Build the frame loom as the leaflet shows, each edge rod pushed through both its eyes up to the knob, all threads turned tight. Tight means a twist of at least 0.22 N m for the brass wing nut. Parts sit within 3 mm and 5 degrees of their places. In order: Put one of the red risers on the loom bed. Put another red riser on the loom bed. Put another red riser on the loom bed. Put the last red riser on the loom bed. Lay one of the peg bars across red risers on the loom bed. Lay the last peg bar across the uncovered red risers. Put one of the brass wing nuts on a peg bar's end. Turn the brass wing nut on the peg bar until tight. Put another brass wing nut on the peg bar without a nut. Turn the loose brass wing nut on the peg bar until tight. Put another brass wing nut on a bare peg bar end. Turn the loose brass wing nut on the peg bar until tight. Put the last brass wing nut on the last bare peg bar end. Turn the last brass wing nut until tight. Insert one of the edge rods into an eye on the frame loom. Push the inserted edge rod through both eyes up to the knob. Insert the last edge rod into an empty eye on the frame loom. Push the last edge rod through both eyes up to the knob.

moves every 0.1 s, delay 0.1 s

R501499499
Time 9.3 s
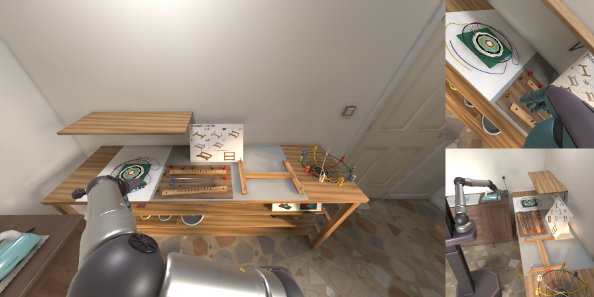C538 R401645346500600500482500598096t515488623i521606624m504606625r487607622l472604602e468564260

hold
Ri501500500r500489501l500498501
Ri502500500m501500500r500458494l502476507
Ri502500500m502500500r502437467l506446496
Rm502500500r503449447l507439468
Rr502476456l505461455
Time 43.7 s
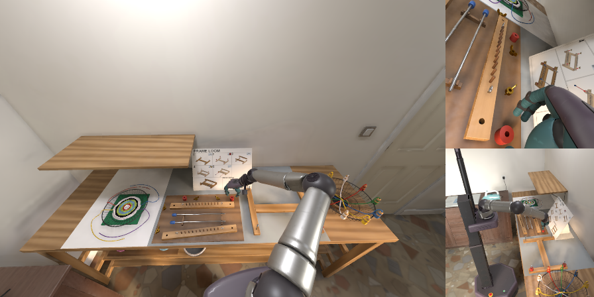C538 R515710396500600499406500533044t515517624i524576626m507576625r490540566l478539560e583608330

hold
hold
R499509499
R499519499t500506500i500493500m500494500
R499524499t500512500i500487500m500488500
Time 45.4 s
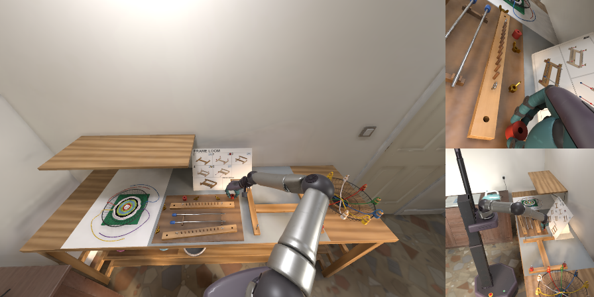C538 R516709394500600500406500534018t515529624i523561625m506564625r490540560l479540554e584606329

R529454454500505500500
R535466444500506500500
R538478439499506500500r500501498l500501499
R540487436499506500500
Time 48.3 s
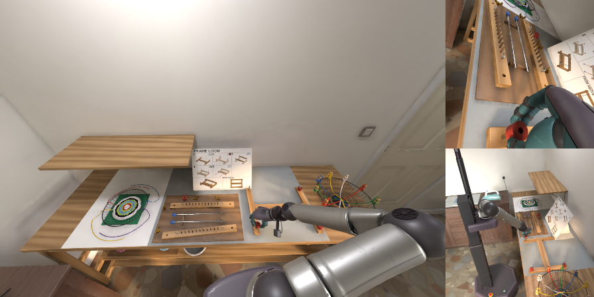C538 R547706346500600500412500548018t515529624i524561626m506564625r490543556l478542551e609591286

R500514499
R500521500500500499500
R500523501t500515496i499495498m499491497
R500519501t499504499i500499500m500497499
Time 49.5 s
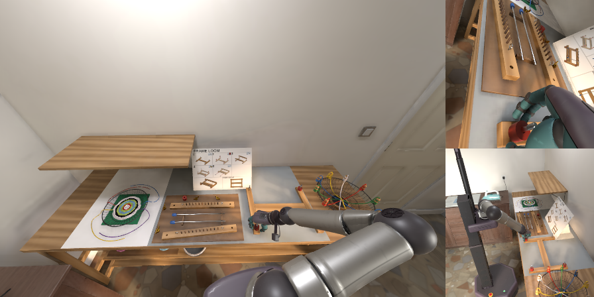C538 R547715346500600500412500548036t514521624i524573626m506572625r490541561l478539555e610598290

Rl501500502
Rr500500502l501500502
R499500500r500500502
Rr500500502l500500502
Rr500500502
Rl500500502
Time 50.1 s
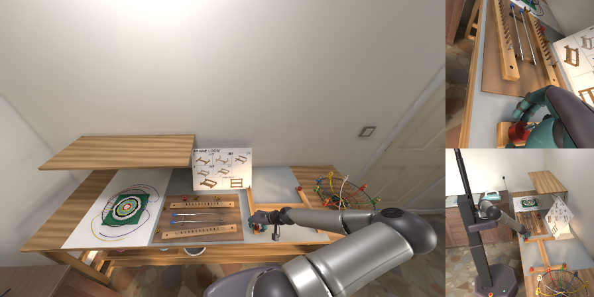C538 R547715346500600500412500548037t514521625i524573626m506573625r490541565l478539558e610598290

Rr500499501
hold
R499490499
R499473499
R493456502
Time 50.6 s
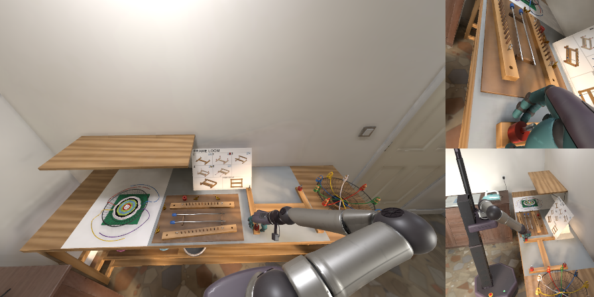C538 R546713346500600500412500548037t514521625i524573626m506573625r490540566l478539560e609596289

R482445507500499500500
R464452515500498500500t501496500i500504500m500504500
R445469524500497500500
R430489531500496500500
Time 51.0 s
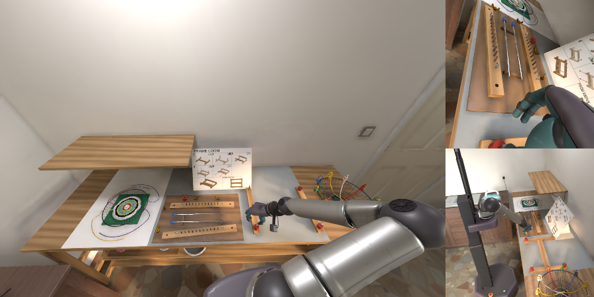C538 R538697350500600500412500547042t515519625i524576626m506575625r490540566l478539560e602583293

R423500535500495500500
R421506535500495500500
R422509534500495500500
R422510534501495501500
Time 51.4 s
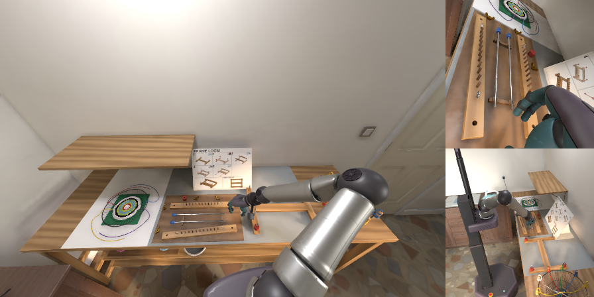C538 R513698361501600499409501542044t515517625i524577626m506577625r490540566l478539560e586582316

R422511534501495501500
R422511534501495501500
R422511534501495500500
R423511534500495500500
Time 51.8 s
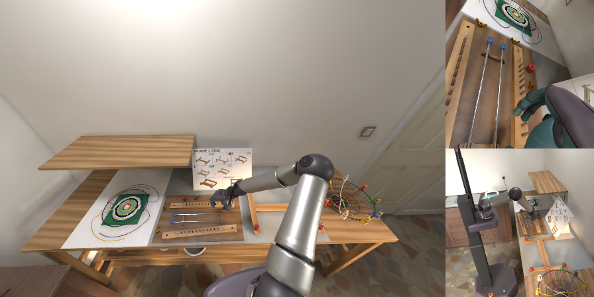C538 R488702373500600500407500536044t515517625i524577626m506577625r490540566l478539560e566586333

R423511534500496500500
R423511533500496500500
R423511534501495500500
R424511533501495500500
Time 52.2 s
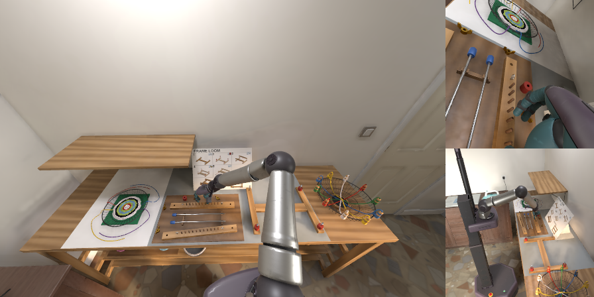C538 R463706384500600499405501532044t515517625i524577626m506577625r490540566l478539560e544594343

R427511533501495500500
R435510529501496501500
R448507523501497501500
R465504515
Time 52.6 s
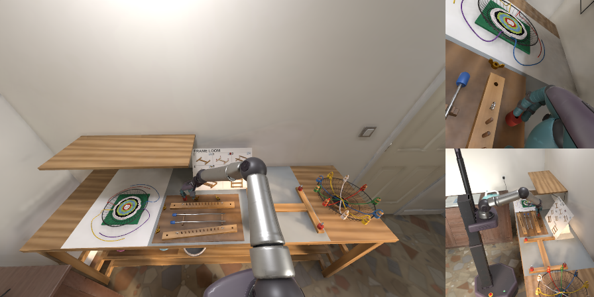C538 R441710395500600499404501526044t515517625i524577626m506577625r490540566l478539560e526606347

hold
R494500503
hold
hold
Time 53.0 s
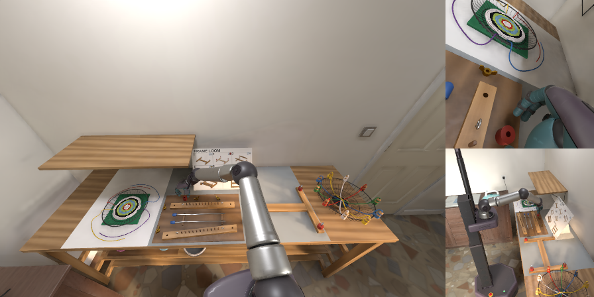C538 R436711397500600500403500526044t515517625i524577626m506577625r490540566l478539560e521609347

R501499499
hold
hold
R502498499
R503498499
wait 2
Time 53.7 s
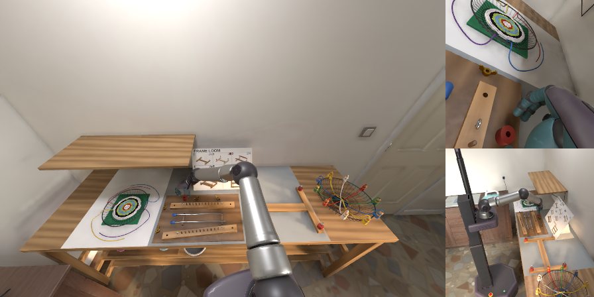C538 R436710397500600500403500526044t515517625i524577626m506577625r490540566l478539560e522609347

hold
R501509499
R501518498500499500500t500507500i500493500m500494500
R501523498t500513500i500487500m500488500
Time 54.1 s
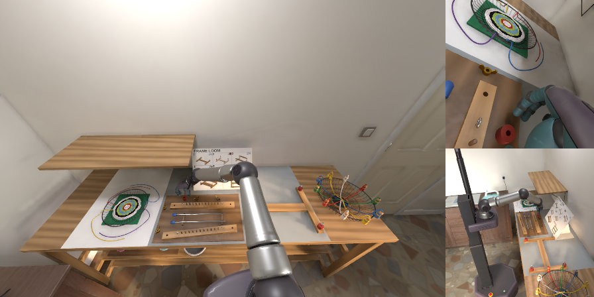C538 R436713397500600500403500526042t515519625i524575626m506575625r490540566l478539560e521611348

R501521498t500513500i500487500m500488500
R501513499t500511500i500493500m500488500
Rt500499500i500494500m500498500
Rt500507497i499496498m500497498l501500499
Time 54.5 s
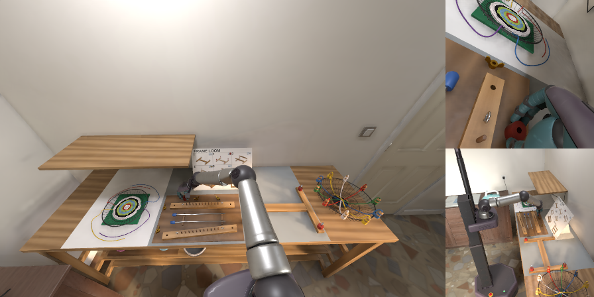C538 R436718397500600500403500525021t516528625i524563626m507565626r490540566l478539560e521615348

R501500499t501516494i499493497m499494496r500500497l501500497
Rt502523492i498492497m499491496
Rt502521493r500500497
R502490499i498491497m500490496r500500497l501501497
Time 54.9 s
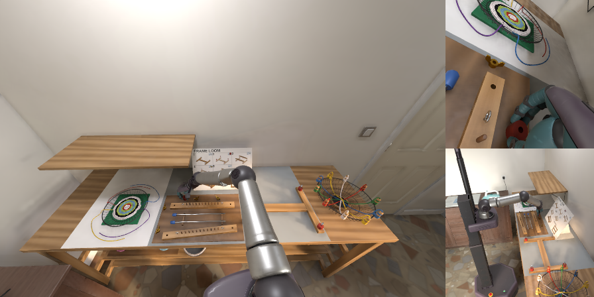C538 R436718396500600500403500525018t516531624i524563625m506565625r490540563l479539557e521615348

R503474500t501519494
R516463502i499490497r500500497
R538461505500499500500r500501497l500500498
R560469507
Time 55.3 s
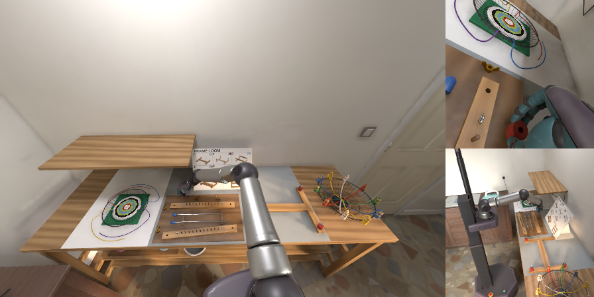C538 R440709397500600500403500525018t515530624i524562625m506565625r490540560l479540554e525608348

R575477510500498500500i498491497r500501497l500500498
R580483511500498500500
R582487511499497500500
R582488511r500501499l500501499
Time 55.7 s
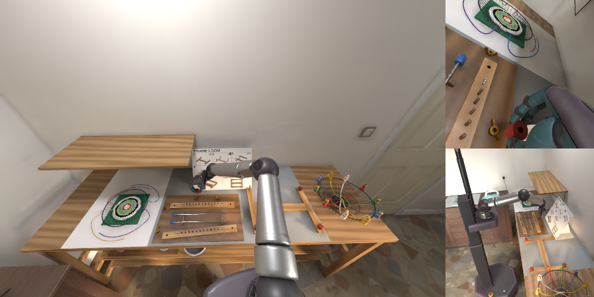C538 R465703401500600500403500523018t515530624i524562625m506565625r490541557l479540552e545603346

R582489511499498500500
R582488510500498500500
R582488510500497500500r499501499l500501499
R582488511
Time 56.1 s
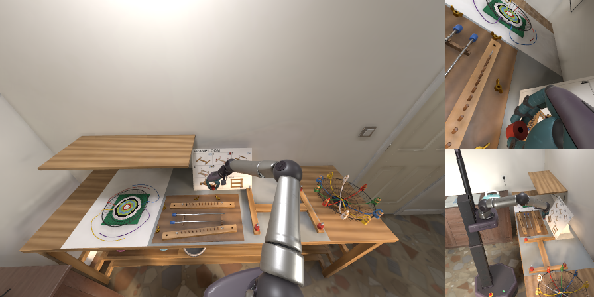C538 R491699404500600500402500520018t515530624i524562625m506565625r490542556l478541551e563602340

R582488511500498500500
R582490511500498500500
R582490511500498500500
R581492511500498500500
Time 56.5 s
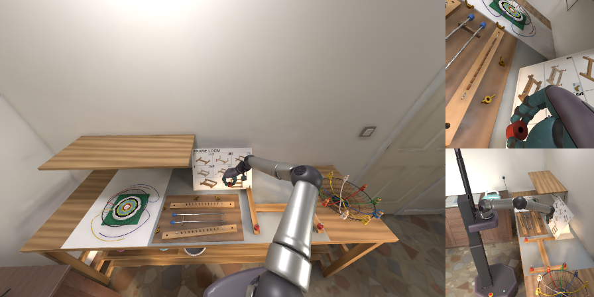C538 R518696408500600500402500518018t515530624i524562625m506565625r490542556l478542551e576604334

R578493510500498500500e525517488
R569495509500498500500e518516491
R555496506e512515496
R537497504
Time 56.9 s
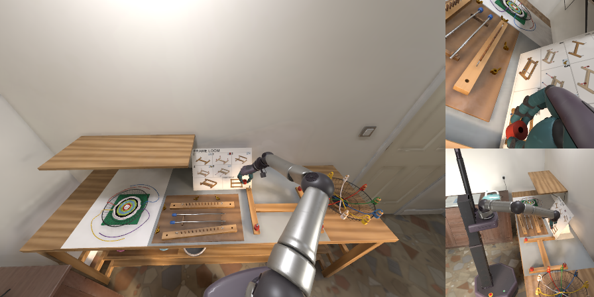C538 R541694412499600500401499516018t515530624i524562625m506565625r490542556l478542551e583608331

R520498501500499499500
R508499500
hold
hold
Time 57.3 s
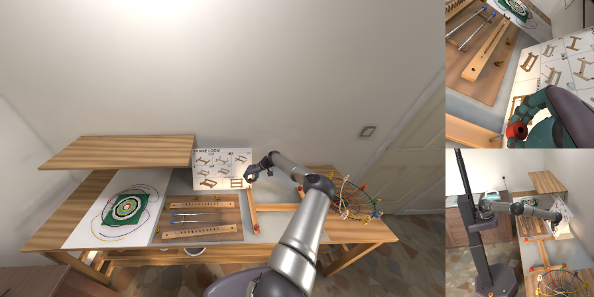C538 R546694412500600500401500515018t515530624i524562625m506565625r490542556l478542551e584609330

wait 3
R498499499
hold
R497499499
hold
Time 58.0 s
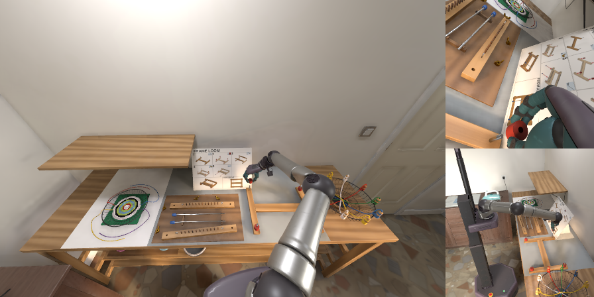C538 R546694412500600500401500515018t515530624i524562625m506565625r490542556l478542551e583609330

hold
hold
hold
R502510496500500501500
R503520494499500502500
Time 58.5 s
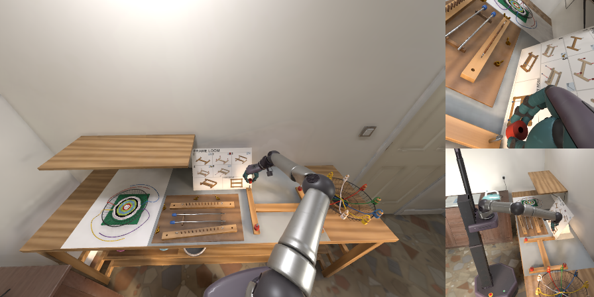C538 R546694412500600500401500515018t515530624i524562625m506565625r490542556l478542551e583609330

R503526494
R501524496
R500520498
R499516498
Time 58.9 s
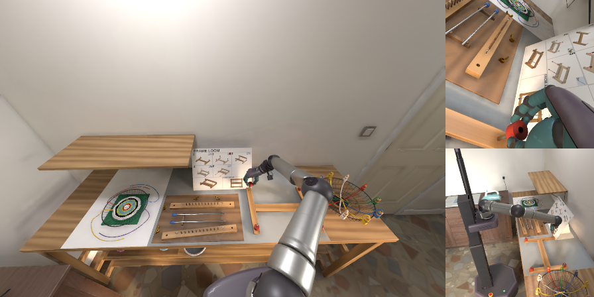C538 R546702411498600499401498515018t515530624i524562625m506565625r490542556l478542551e584615331

R500512498
R501508498
R500505498
R498503499
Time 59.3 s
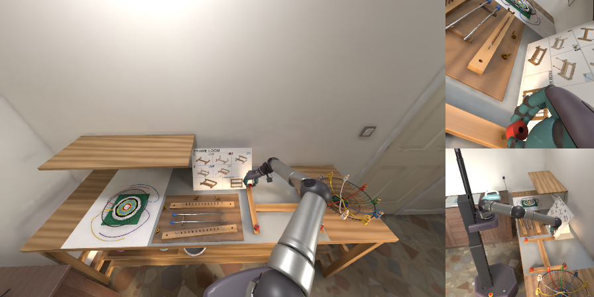C538 R547706411498600499401498515018t514531624i524562625m506565625r490542556l478542551e584617331

hold
R499502500
R500502499
R500502497
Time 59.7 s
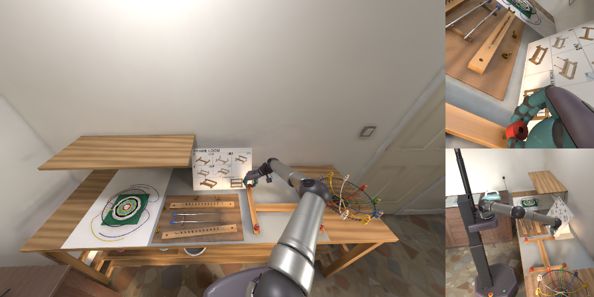C538 R546707411498600499401498515018t515530624i524562625m506565625r490542556l478542551e583618332

R500505497
R500510498
R500517499
R500520499t502514496i499494498m500492497
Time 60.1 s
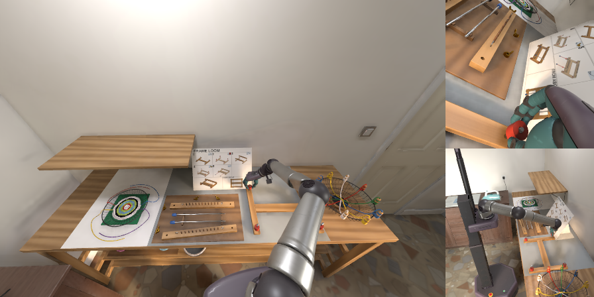C538 R546710411498600499401498515018t515530624i524562625m506565625r490542556l478542551e583619332

R500518499t501505499i500498499m500497499
R499512499t500499500i500501500m500501500
R499507499t500497500i500503500m500503500
Rt500495500i500505500m500505500
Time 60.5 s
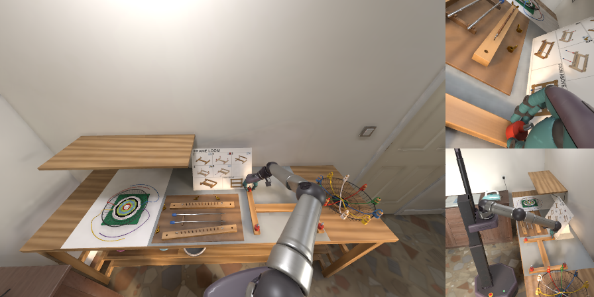C538 R546715411498600499401498515022t515528624i524564625m506567625r490542556l478542551e582623333

R500500499t500492500i500510500m500509500r500500503l500499504
Rt500494500i500508500m500505500r500499503l500499503
Rr500498507l501498506
Rr500500504l500500503
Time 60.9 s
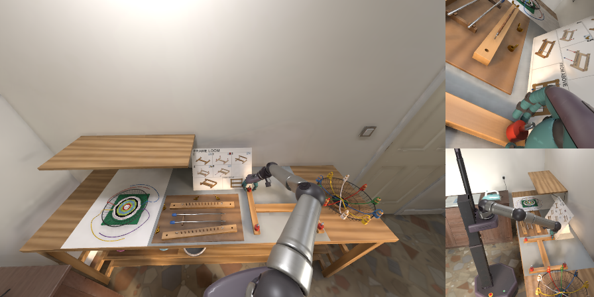C538 R546715411498600499401498515037t515521624i524573625m506573625r490541560l478540554e582623333

R500490499r500499503l500501503
R500475499r500500502l500500502
R496458498500502500500
R489446495500505500500r500500502
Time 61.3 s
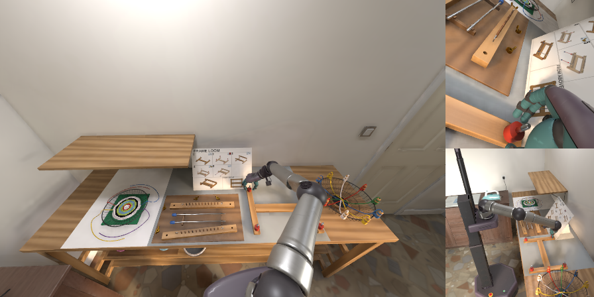C538 R546709411498600499401499515037t515521624i524573625m506573625r490541564l478540558e583619332

R473450490500512500500t500493500i500506500m500506500r500500502l501500501
R454466483500522500500l501500501
R437486477500531500500
R427499473500536500500r500500501l500499501
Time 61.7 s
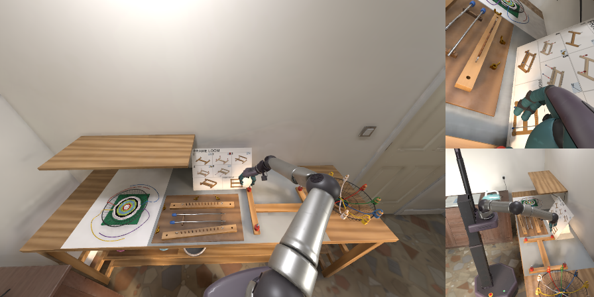C538 R534697407499600499406499535049t515515624i524579625m506579625r490541565l479540559e585602328

R424507472500538500500
R424511472500538500500
R426514472500538500500
R428514473500537500500l501500500
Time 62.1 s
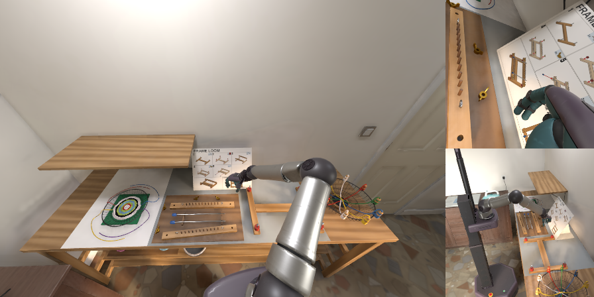C538 R510700398499600499429500570050t515514624i524579625m506579625r490540566l478539560e568585332

R430513475500536499500e378464515
R432512476501536499500e375476506
R434512477501535498500e374486495
R435513476501535498500
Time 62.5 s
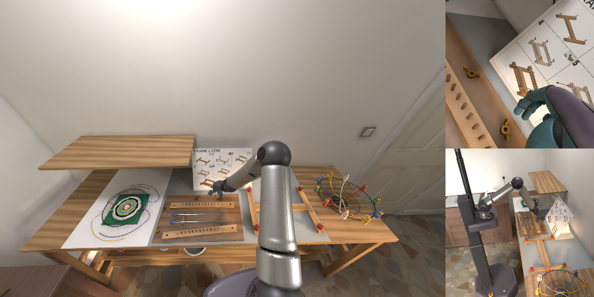C538 R487705390499600499462500593050t515514624i524579625m506579625r490541566l479539560e530575335

R439512478500532499500
R448510481500527499500
R461507486500519499500
R477504492500511499500
